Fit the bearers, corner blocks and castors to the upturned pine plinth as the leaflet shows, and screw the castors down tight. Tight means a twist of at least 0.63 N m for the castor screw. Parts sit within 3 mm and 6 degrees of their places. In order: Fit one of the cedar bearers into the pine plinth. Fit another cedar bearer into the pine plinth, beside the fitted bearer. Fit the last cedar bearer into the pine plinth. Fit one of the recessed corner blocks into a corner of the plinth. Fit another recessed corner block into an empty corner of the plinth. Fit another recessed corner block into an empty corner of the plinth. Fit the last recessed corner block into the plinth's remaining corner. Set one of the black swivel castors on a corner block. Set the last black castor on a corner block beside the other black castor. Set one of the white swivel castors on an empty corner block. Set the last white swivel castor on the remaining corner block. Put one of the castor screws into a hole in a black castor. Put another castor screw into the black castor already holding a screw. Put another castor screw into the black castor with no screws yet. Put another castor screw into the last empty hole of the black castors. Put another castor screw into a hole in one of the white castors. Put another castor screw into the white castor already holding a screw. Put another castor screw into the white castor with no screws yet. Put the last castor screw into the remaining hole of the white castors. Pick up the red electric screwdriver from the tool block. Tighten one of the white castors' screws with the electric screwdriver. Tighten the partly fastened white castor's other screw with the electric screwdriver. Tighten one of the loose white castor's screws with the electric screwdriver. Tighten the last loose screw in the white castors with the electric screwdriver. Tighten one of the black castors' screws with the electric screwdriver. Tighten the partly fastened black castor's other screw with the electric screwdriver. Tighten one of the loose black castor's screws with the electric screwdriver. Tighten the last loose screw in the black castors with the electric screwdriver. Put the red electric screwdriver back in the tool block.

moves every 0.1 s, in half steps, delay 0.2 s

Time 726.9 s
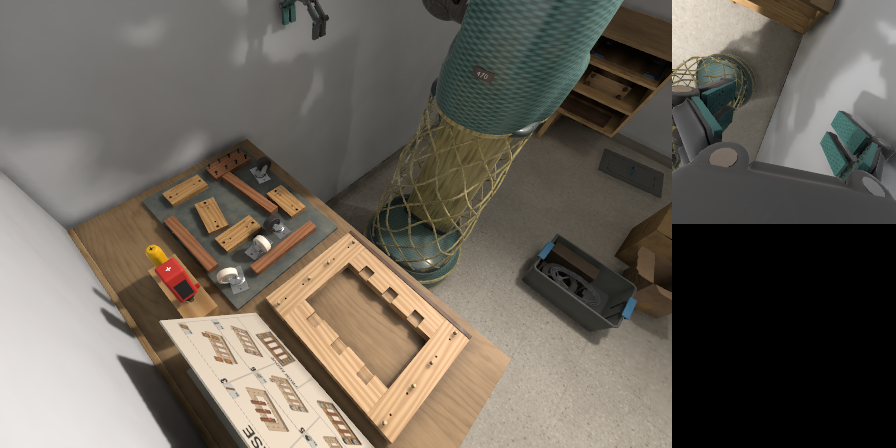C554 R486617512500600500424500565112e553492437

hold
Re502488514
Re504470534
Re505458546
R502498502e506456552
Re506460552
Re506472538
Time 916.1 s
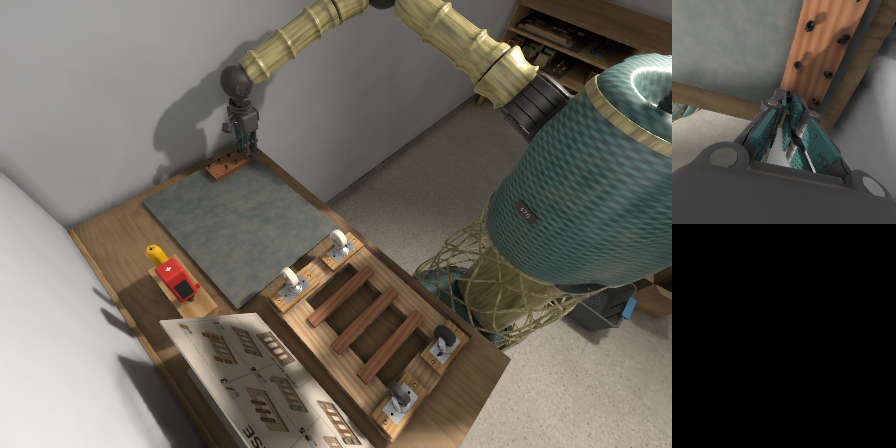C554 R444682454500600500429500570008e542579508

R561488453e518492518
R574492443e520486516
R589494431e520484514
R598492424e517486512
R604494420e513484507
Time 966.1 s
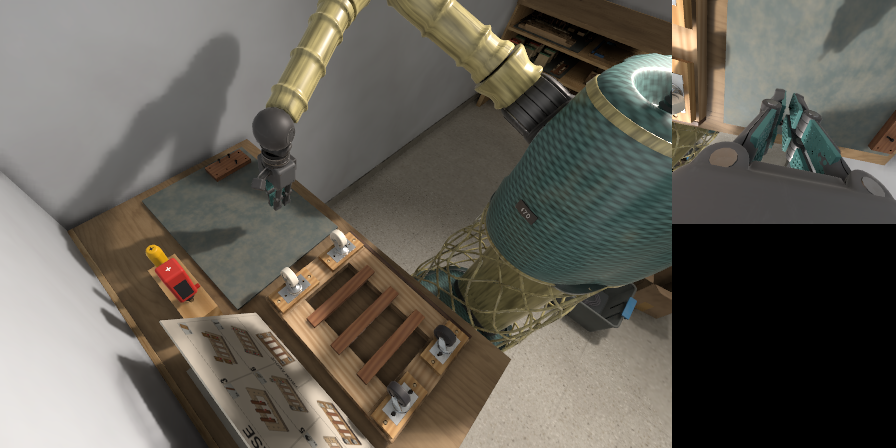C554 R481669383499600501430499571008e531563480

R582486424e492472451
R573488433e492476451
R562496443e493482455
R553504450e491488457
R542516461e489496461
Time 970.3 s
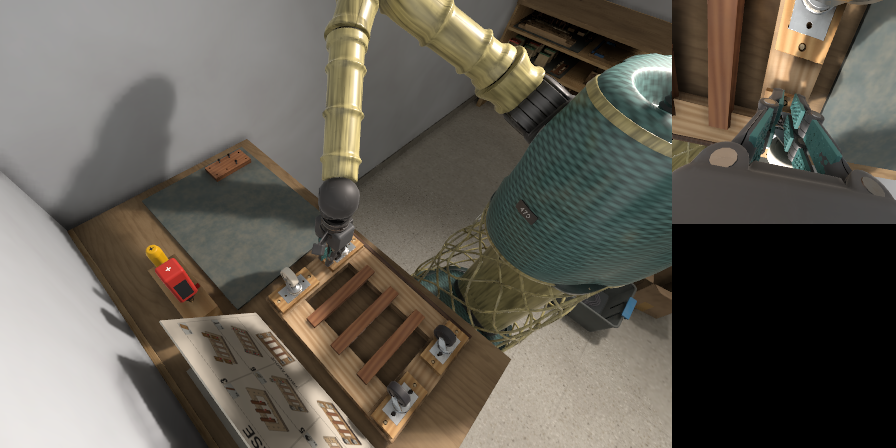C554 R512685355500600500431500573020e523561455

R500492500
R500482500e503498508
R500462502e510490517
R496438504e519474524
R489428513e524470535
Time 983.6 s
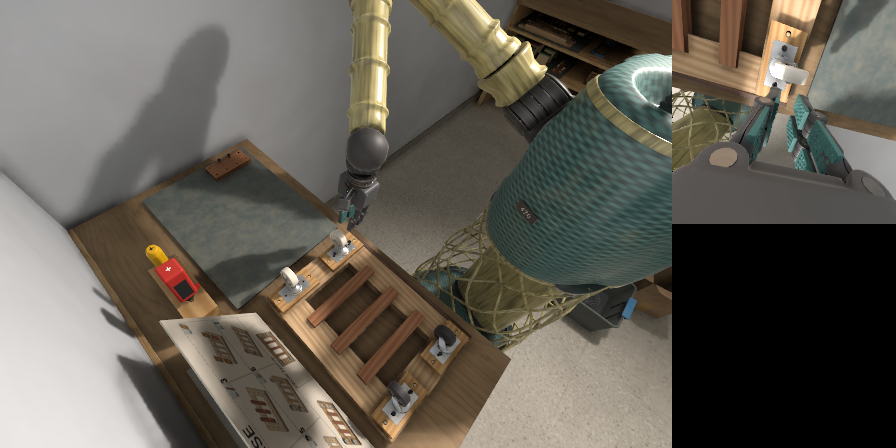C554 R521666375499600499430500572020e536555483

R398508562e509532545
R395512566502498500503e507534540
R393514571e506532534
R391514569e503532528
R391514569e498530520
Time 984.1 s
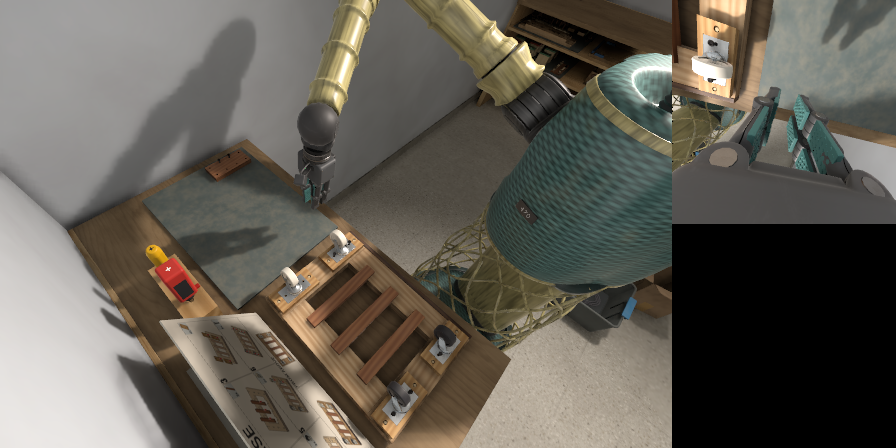C554 R494668392500600500430500571023e538564494

R391514569500498502500e498526516
R391514567e493526507
R391514569e488528499
R391514569502500502503e485524494
R393514569502498502500e483524488
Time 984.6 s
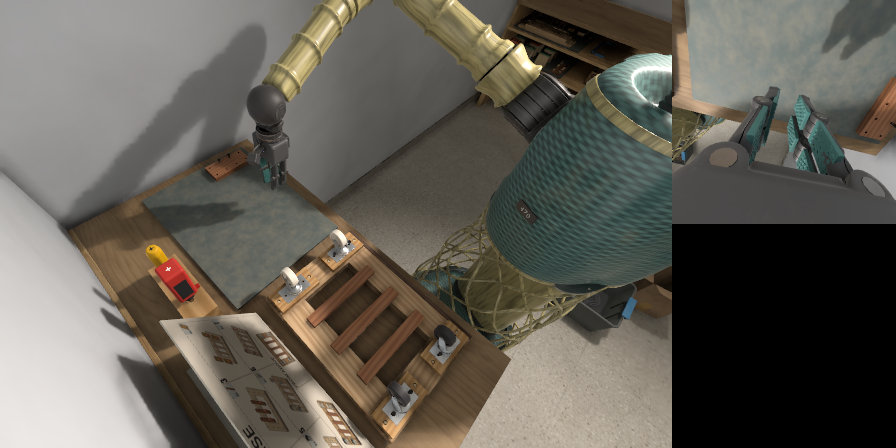C554 R462672413501600499429501570023e537572498

R391514567e478526482
R393514565e475530479
R398512562
R408512559
R417510552
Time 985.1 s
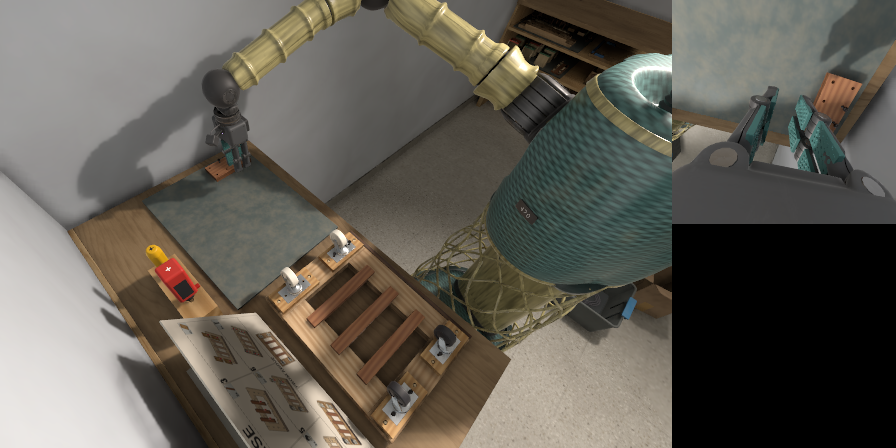C554 R436675429501600499428501570026e531579493

R428510542502498502500
R441512533
R456516523500498504503e484524482
R472518515500500504503e489522489
R483518510502500502503e491520491
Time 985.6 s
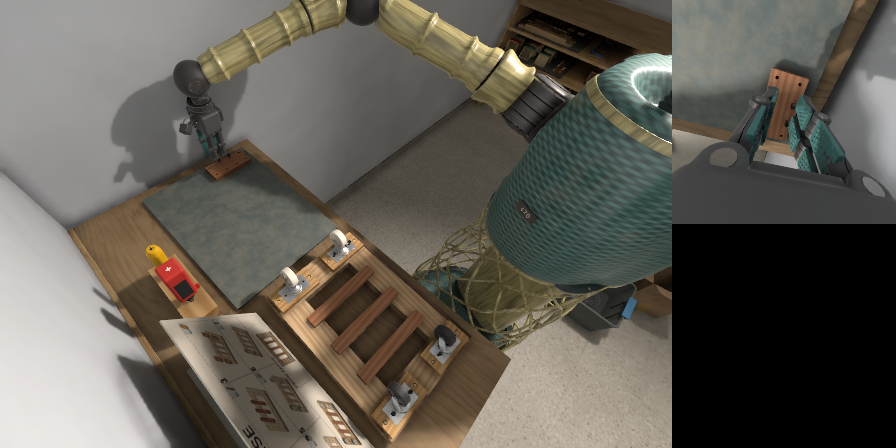C554 R419679440501600499428501569026e525586485

R494518503e493512493
R500514498
R502510498
R502506498
hold
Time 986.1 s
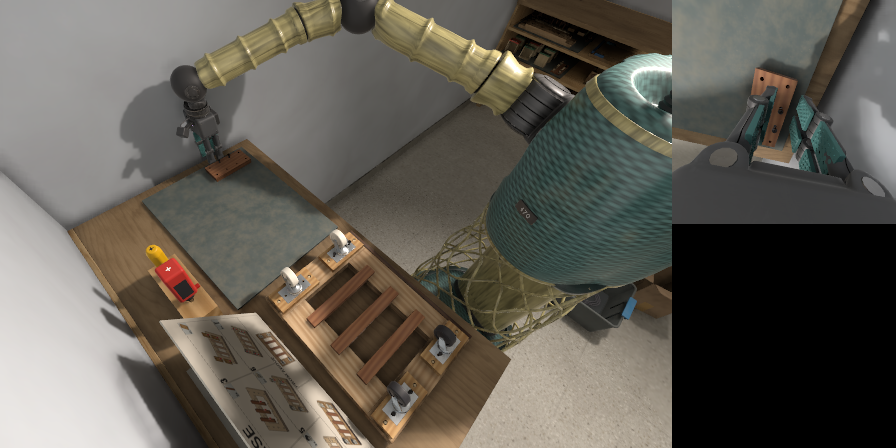C554 R417683442500600500428500569029e523589484

hold
R502500498
hold
hold
R500498500
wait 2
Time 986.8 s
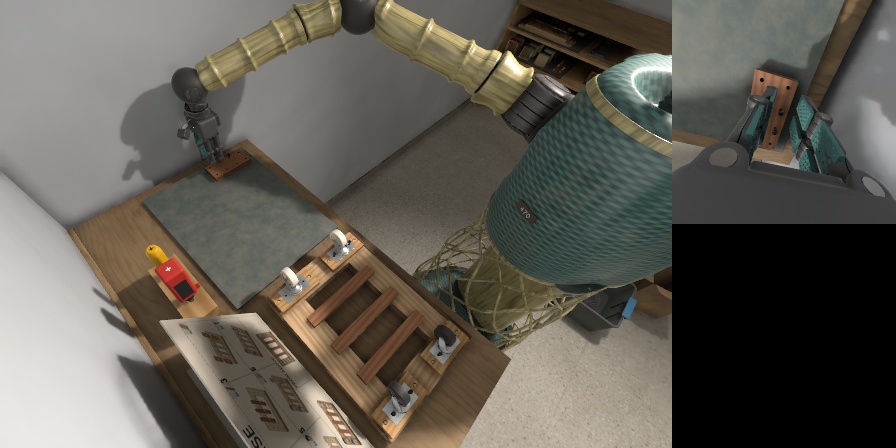C554 R417684442500600500428500569029e523589483

hold
R502510500500502500500
R502520500
R502524500
R502522500
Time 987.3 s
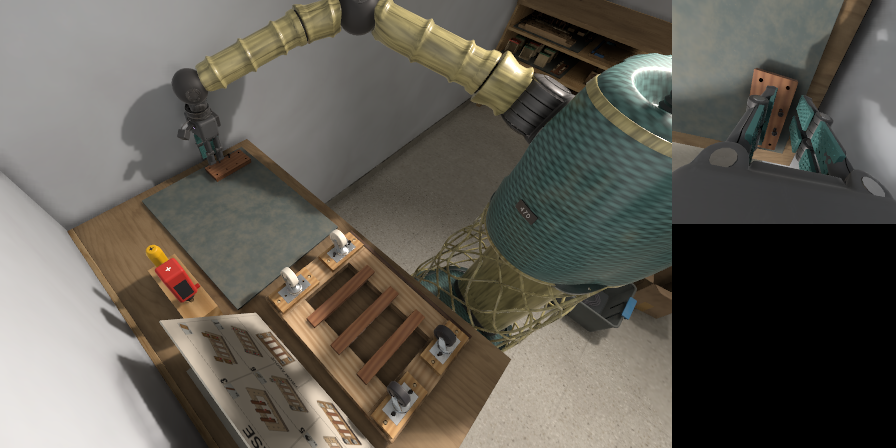C554 R417686442500600500428500570029e523590483

R502518500
R500512498
hold
R502500498
R502498500500500500471
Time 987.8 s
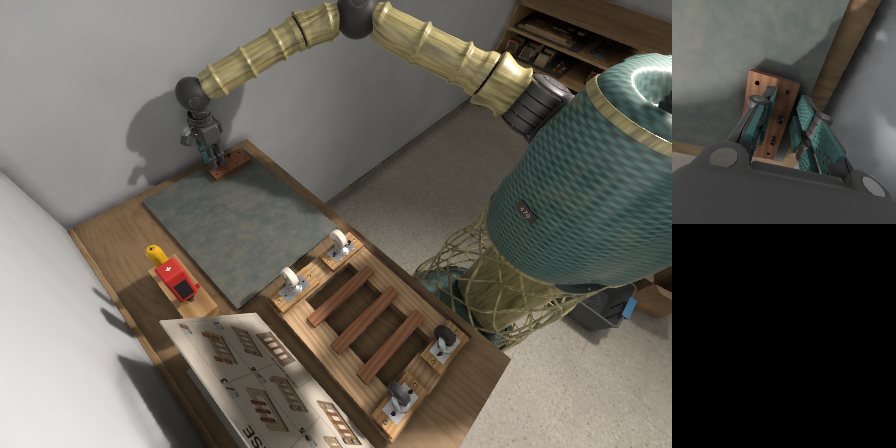C554 R416691442500600500428500570029e522592482

R502498500
hold
hold
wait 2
R502486498
R502470498
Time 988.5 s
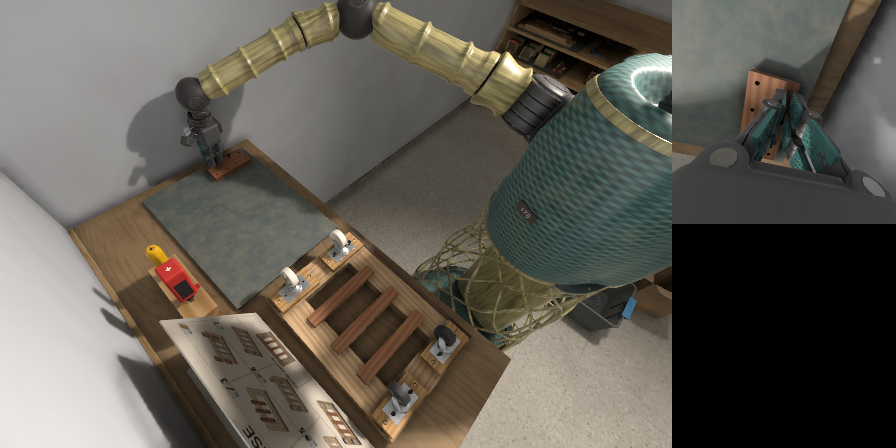C554 R417691442500600500428500570008e522592483

R505450493e509480509
R510442485e511476511
R519452470
R525470455
R531482440500502500500
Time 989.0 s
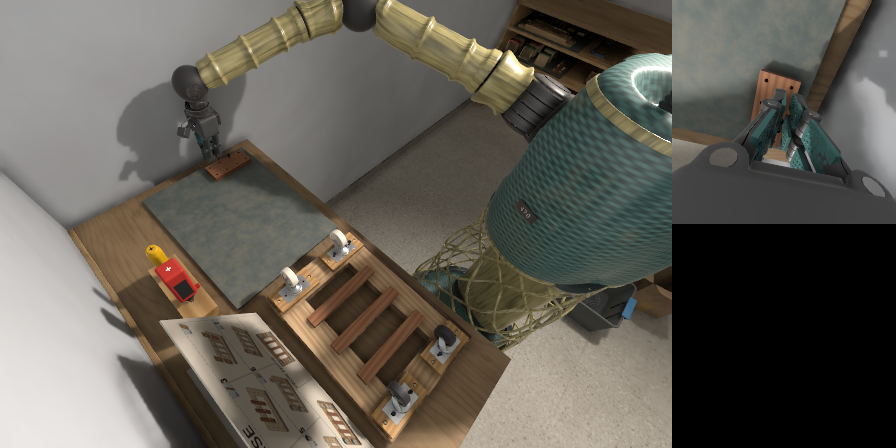C554 R419680439500600500428500570008e524586484

R540484427e503478494
R548480412e503478492
R557480399e500472482
R560478390e499466474
R563480386e496468468
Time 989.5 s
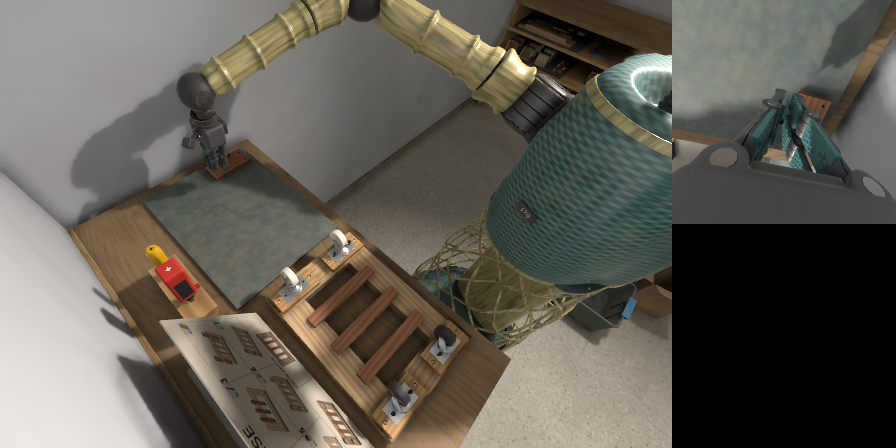C554 R430675418499600500429499570008e525579482

R565476382e494470462
R565478384498502498500e493470459
R565478384e492468451
R565478382e492470445
R563478384e491472441
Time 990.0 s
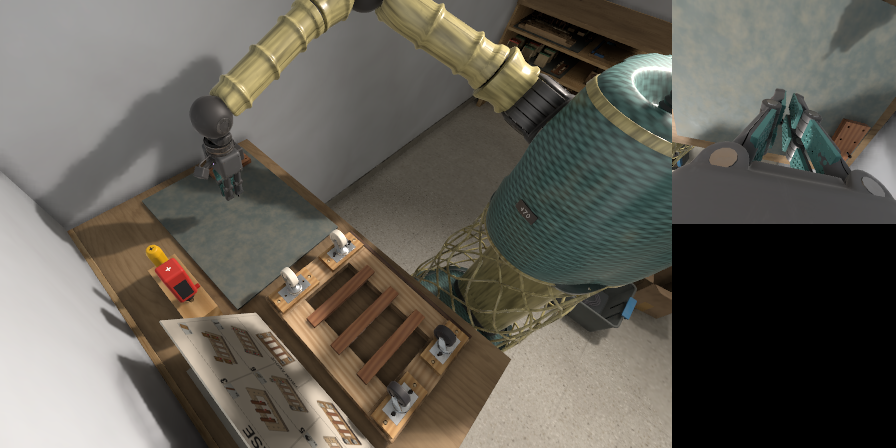C554 R447669387500600500429500571008e524570471

R563478384500502500500e491472437
R565478384e492472432
R563480386e494476430
R560480390e496478430
R557480399e496480432
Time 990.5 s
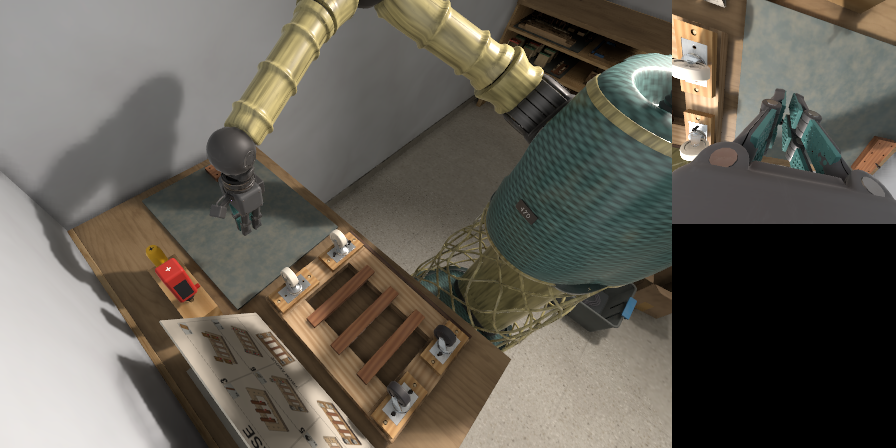C554 R464664357499600500430499572008e522562453

R550484410e497484438
R545488418e499486442
R538500431e498494448
R532514444500502498500e497502454
R525532455e493510460
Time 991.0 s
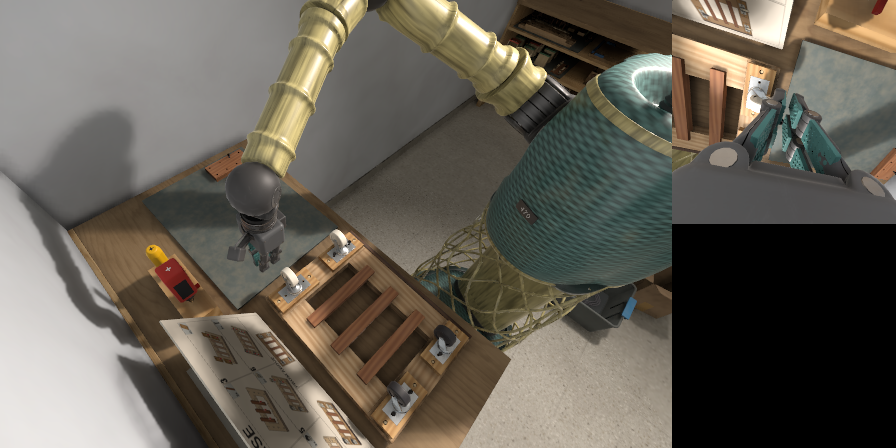C554 R477661333499600500430499572008e521558436

R518546466e490518467
R512554479e487526477
R507558489
R502544498
R500528500
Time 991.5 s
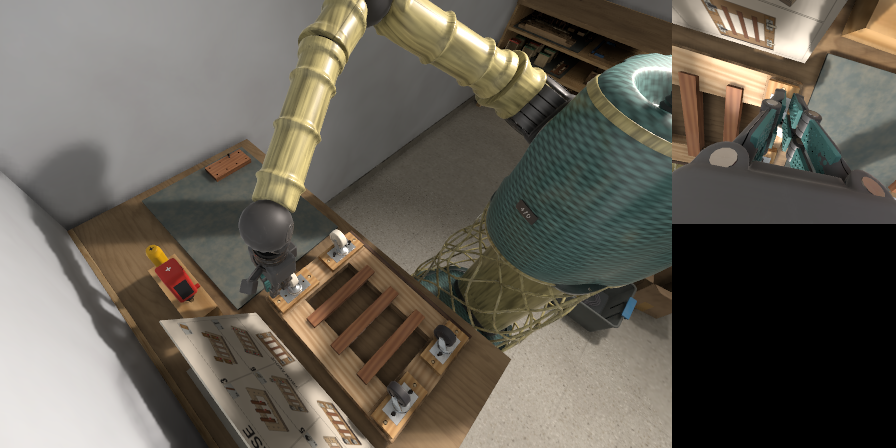C554 R482673325500600501431500572008e518563427

R500514500
R500512500
R500510500
R502510500
R502508500
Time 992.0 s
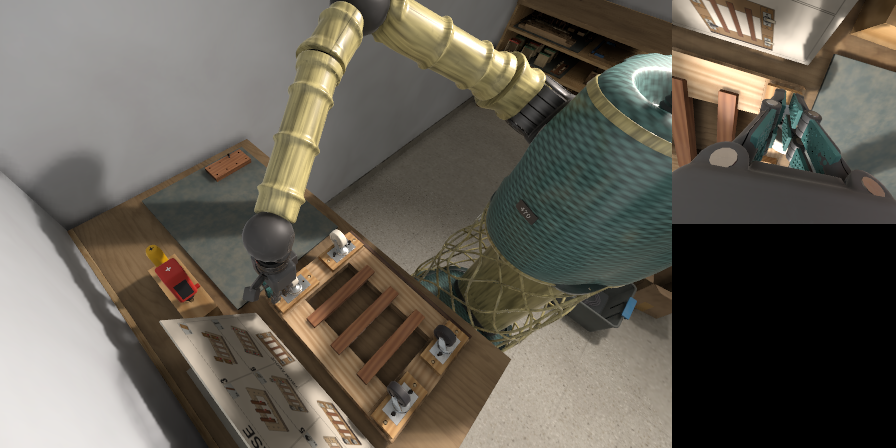C554 R481678325500600500431500572008e517565426

R502506500
R500504500
hold
hold
hold
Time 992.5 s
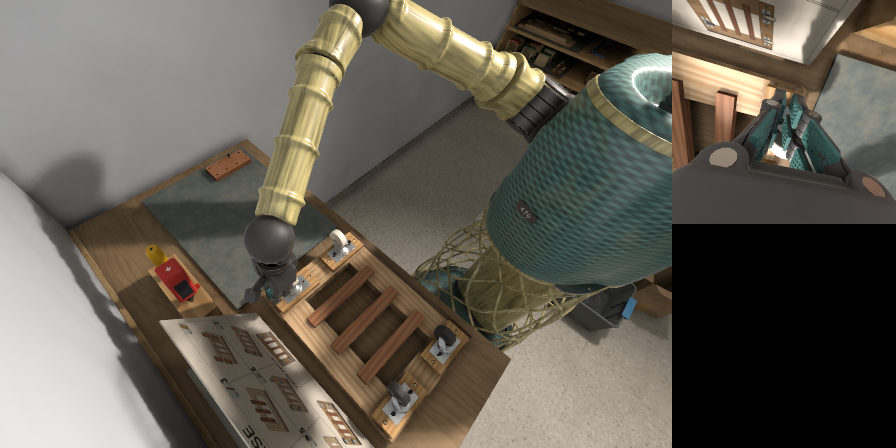C554 R482680325500600500431500572008e517566426

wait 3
R502502498
R502506498
R502508498
R502508500
R502508500
R502510500e496510504
R500510500
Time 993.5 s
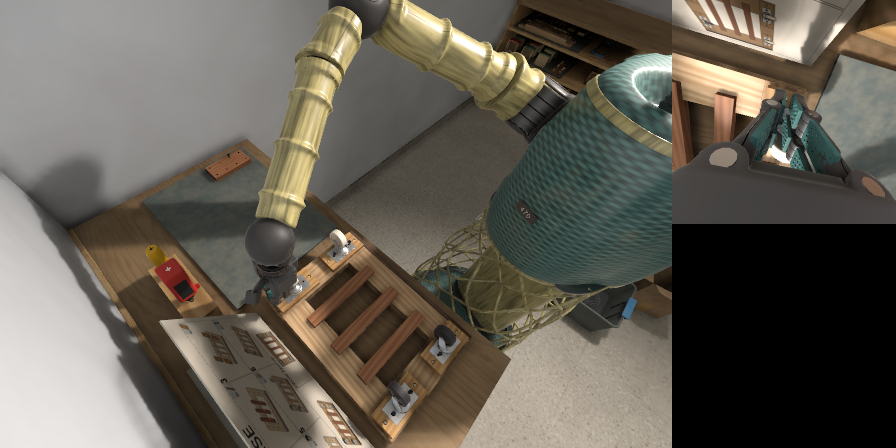C554 R482681325500600500431500572008e517567425

R500510500
R500508498
R500508498
R500504500
hold
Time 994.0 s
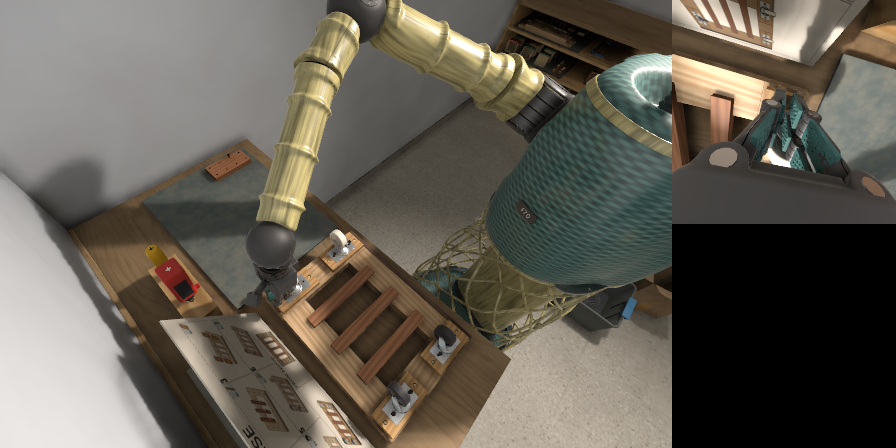C554 R482684325500600500431500572008e516569425

hold
hold
R502500498500500500512
hold
R500500500
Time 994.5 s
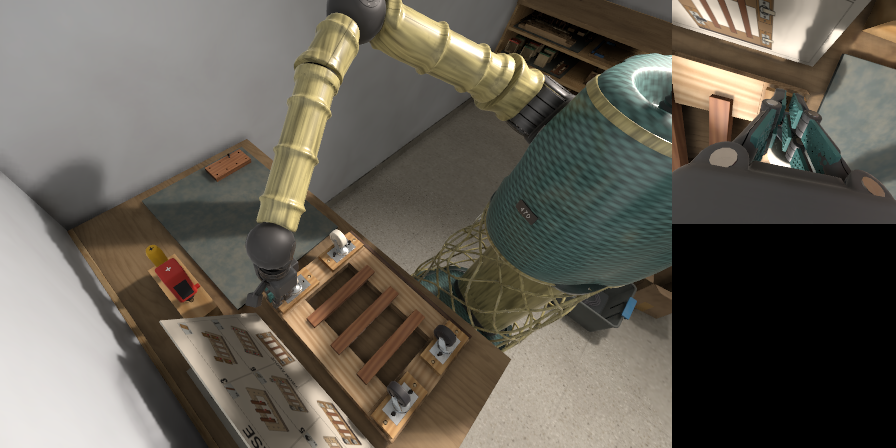C554 R482685325500600500431500572013e516569425

hold
R500498500
R500486500
R500470500
R498444504e510474519
R493426513e513468529
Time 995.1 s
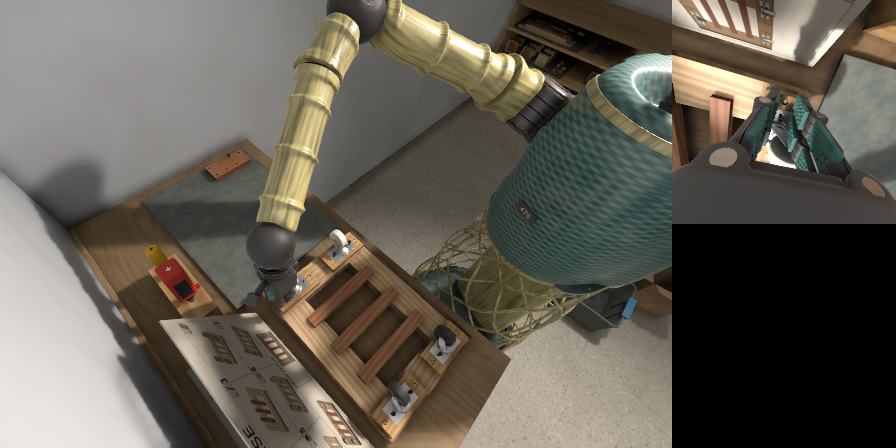C554 R482683325500600500431500572020e517567425

R483428526e512470537
R473442541500500500500e511478543
R460466557e506492552
R450482570e502504556
R439498585500498500500e501512562
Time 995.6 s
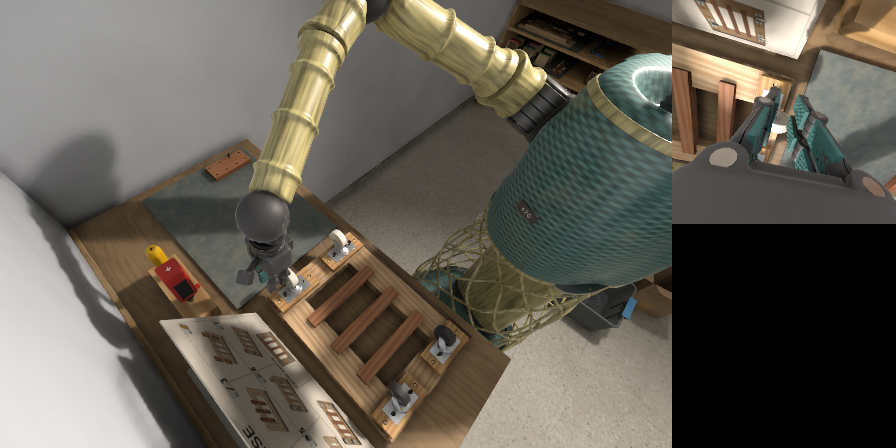C554 R477666332500600500431500572020e520561436

R433508596e502518566
R429512605e502522568
R432512608e502526568
R433512614e504526568
R437512614502498500500e508524566
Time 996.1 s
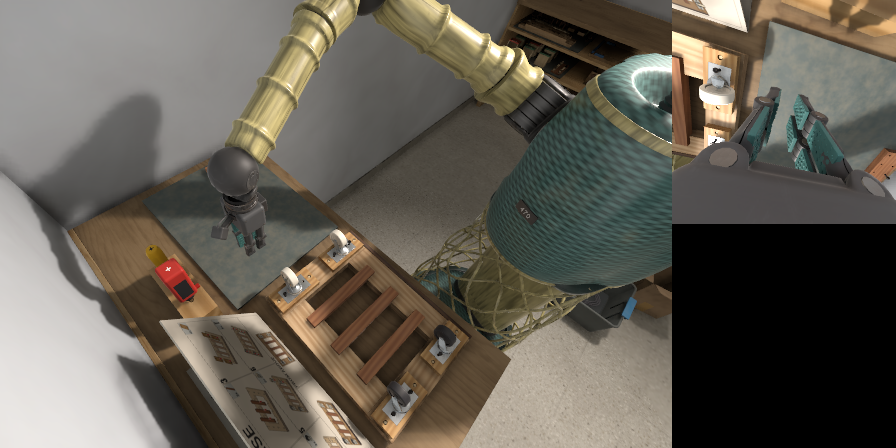C554 R460667357500600499430501571020e520566454

R439512616e509524563
R443512619500498502503e511524565
R447514621e513522563
R452512622e515524561
R458512624e517524560
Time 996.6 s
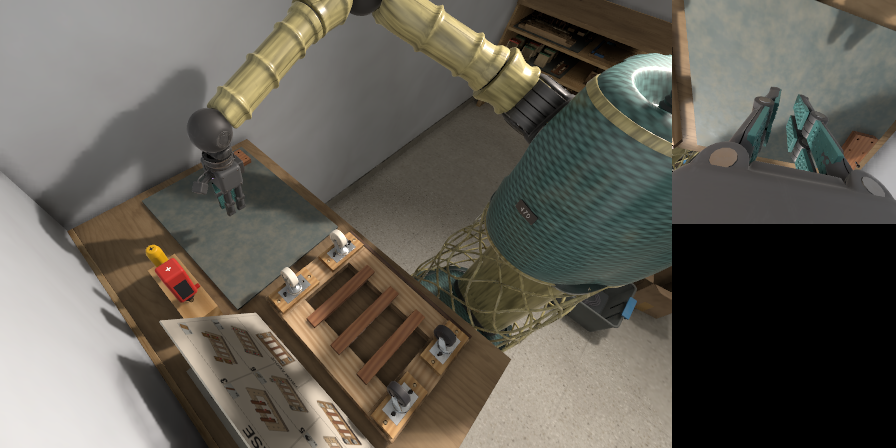C554 R443671388500600499429501570023e523573471

R466514625502500500500e519524560
R474512626e523520562
R480512623502498502503e525520562
R483510615e524518556
R486510604500500500503e524518548
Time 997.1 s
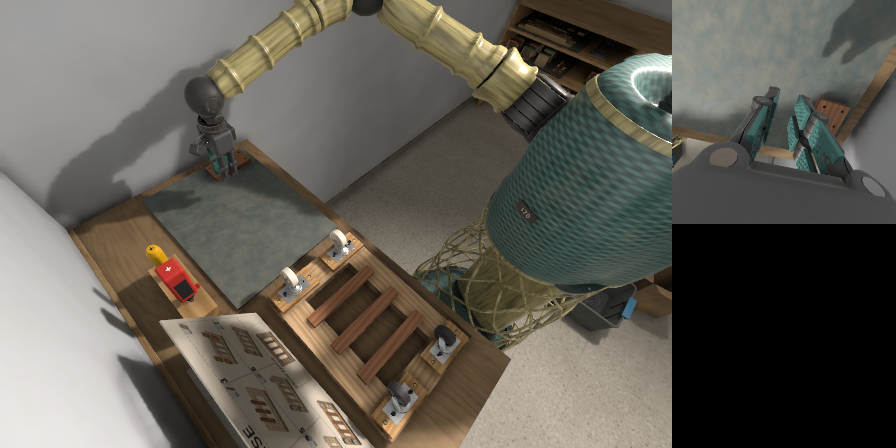C554 R433674422500600500429501570023e529579488

R488510590500500500500e518516538
R491510578e516516532
R493508561e511512523
R496512551e508512517
R496514535e505510511
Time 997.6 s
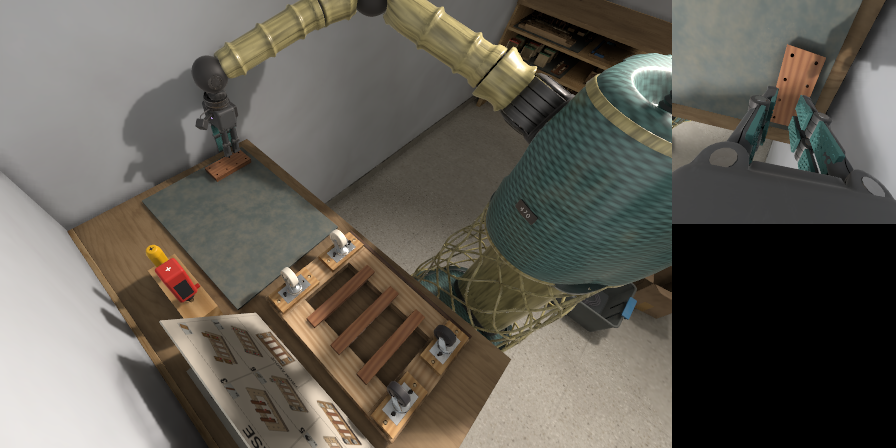C554 R430677447500600499428501570027e533583499

R497516523e501510506
R499516510
R500514502
R502510498
R502508498
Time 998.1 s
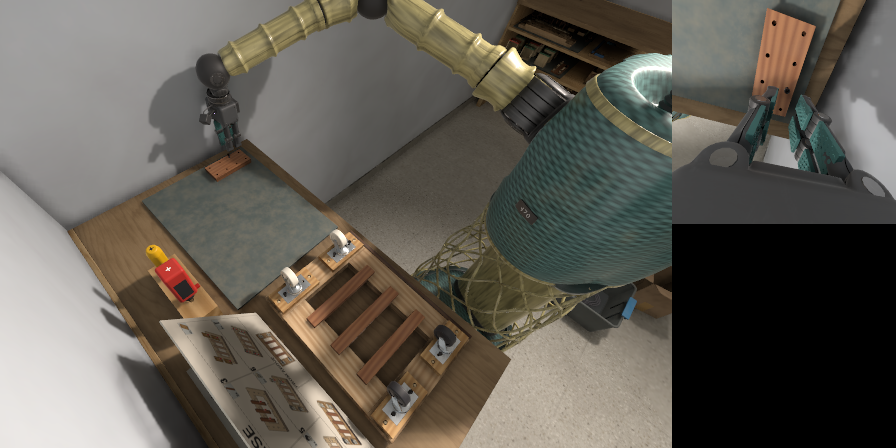C554 R429682455500600499428500570027e534586500

hold
R502502500
hold
hold
hold
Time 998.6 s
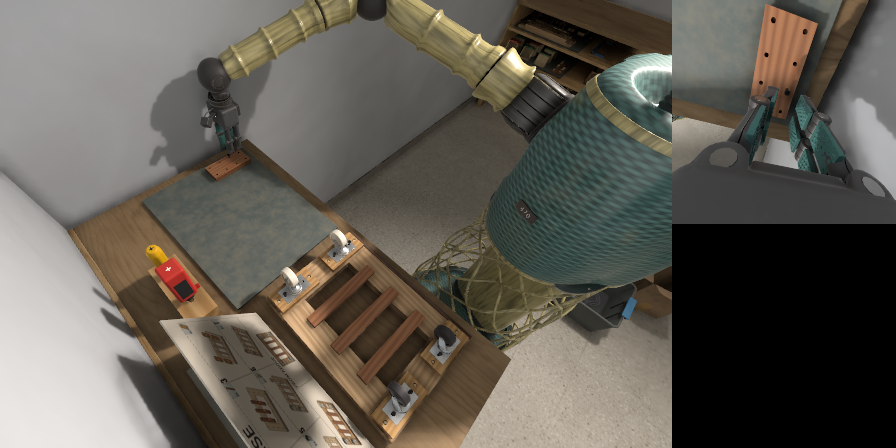C554 R429684455500600500428500570027e534586500

hold
R500498498
hold
R502498498
R502498498
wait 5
R502510500
R502522500
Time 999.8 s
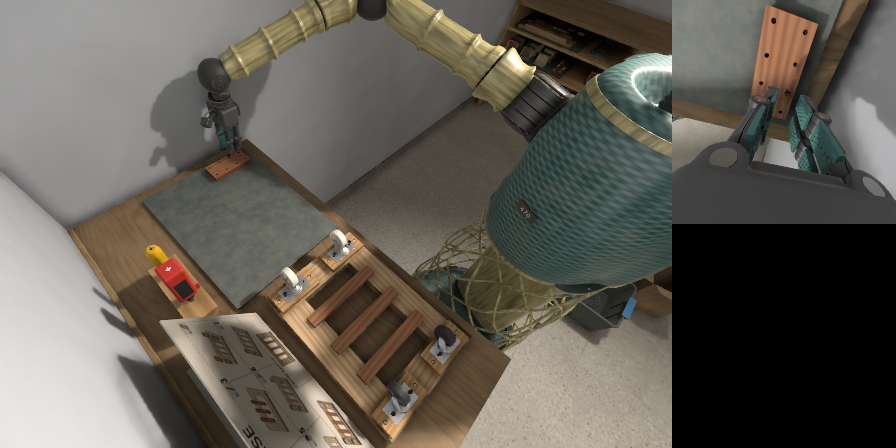C554 R429684455500600500428500570027e534586500

R502528500
R502524500
R502518500
R502510500
hold
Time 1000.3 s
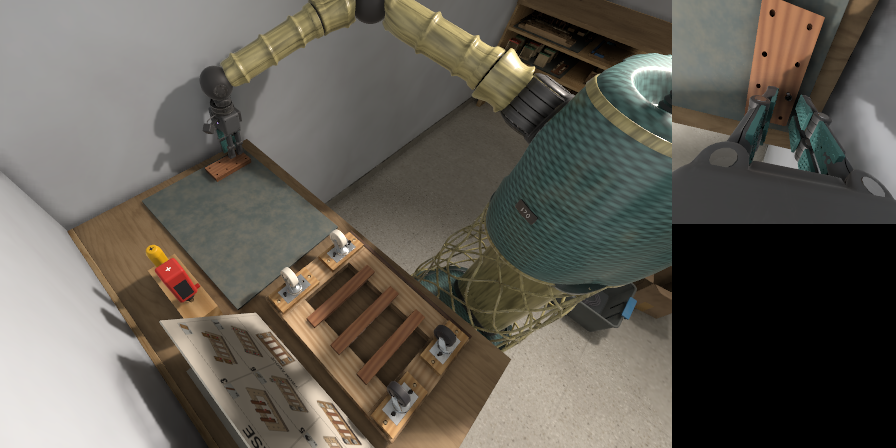C554 R429690455500600500428500570027e532588499

R500500498
R500500498502500500473
hold
hold
hold
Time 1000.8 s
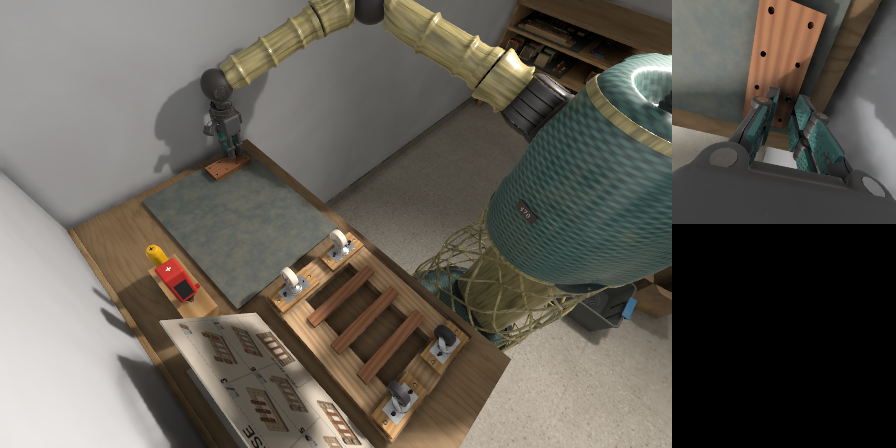C554 R429691455500600500428500570008e532588499

hold
hold
R502486500
R502470498e507498509
R505452493e511488511
R509446487
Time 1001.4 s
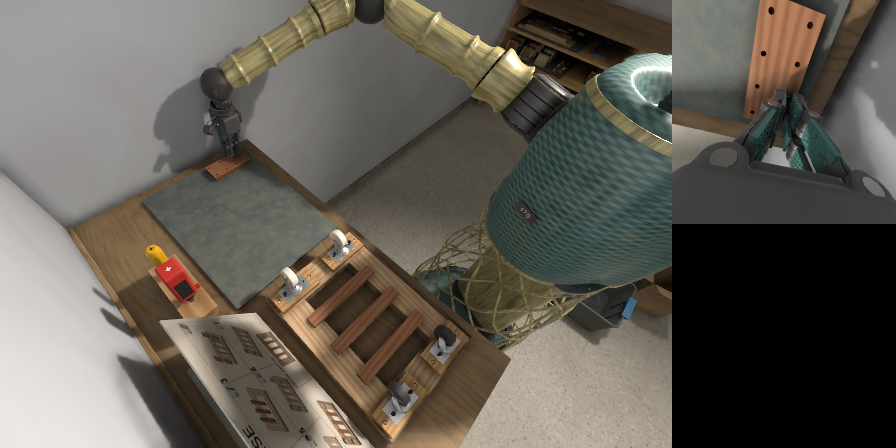C554 R429688455500600500428500570008e533588500

R517454472
R525472459
R534486446
R539490435e502488498
R547492420
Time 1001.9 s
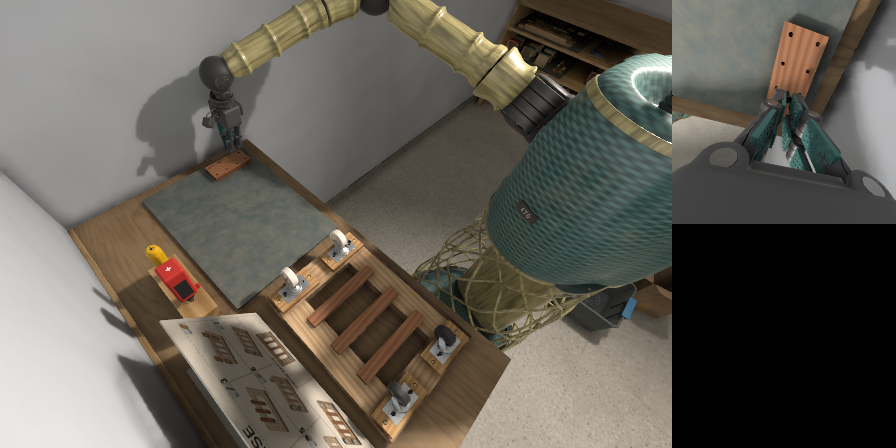C554 R434679447500600501428499570008e535582500

R556492409
R563488396498502500500e496476482
R566486388e493476477
R568488388e488476467
R570490387e486474461
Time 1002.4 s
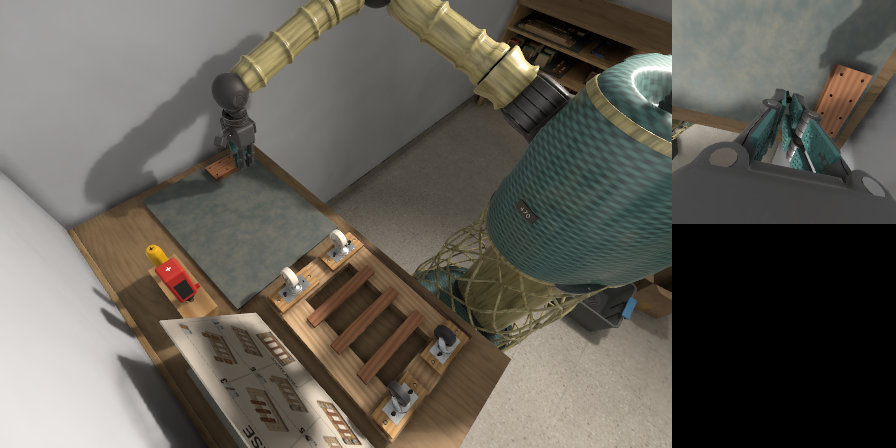C554 R449676422499600500429499570008e534576496

R568490390e483474456
R568488388e480474448
R567488386500502498500e479474444
R568490388e481472438
R568490390e480472434
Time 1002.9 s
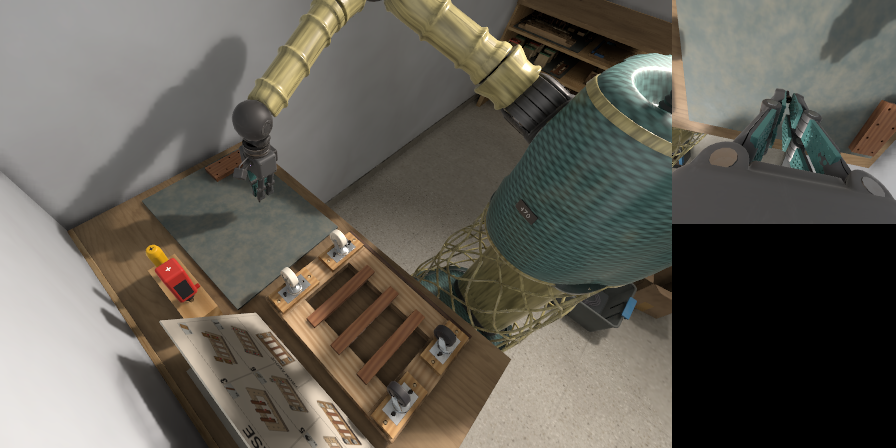C554 R467674392499600501429499571008e530569483

R568488390e482474432
R564488392498502500500e484474429
R561492398e484480427
R556492407e486482433
R549494418e489486439
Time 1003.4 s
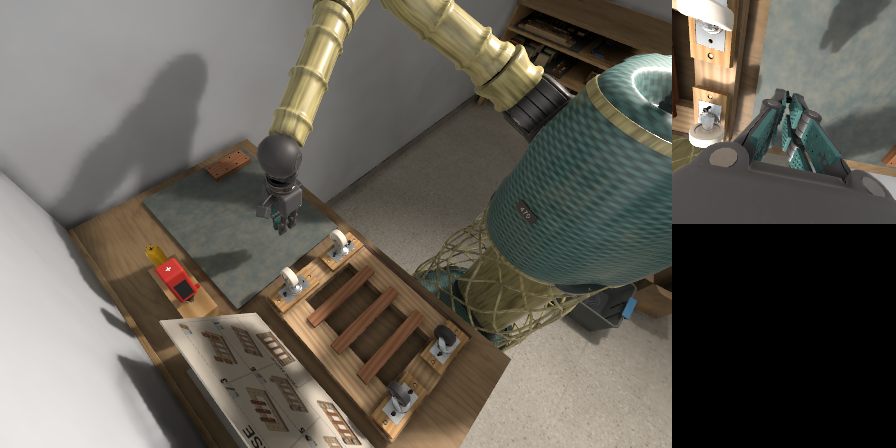C554 R485671363499600501430499572008e525561464

R544496429
R537498437
R530502448
R525508459e492504467
R517516474
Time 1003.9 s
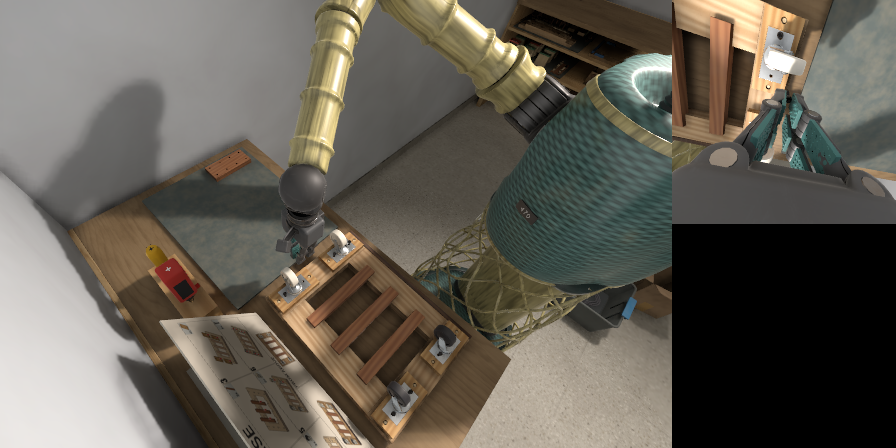C554 R496670345499600500430499572008e523557448

R510522485
R505522491
R504520496
R502516500
R500514500
